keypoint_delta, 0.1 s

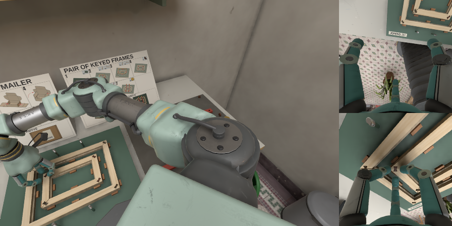R -457 563 255, 2 100 2, 70 0 -72, 24, tips 0 -20 146, 17 10 146, -17 10 147. L -415 341 13, 0 100 0, 42 0 91, 142, tips 0 82 147, 71 -41 147, -71 -41 147. Base. Head -65 44. Camera 620, 0 70 72, 100 0 0

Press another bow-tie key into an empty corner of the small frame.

R505488513500499495494500501i500500500m501500500 L500500500 B500500500
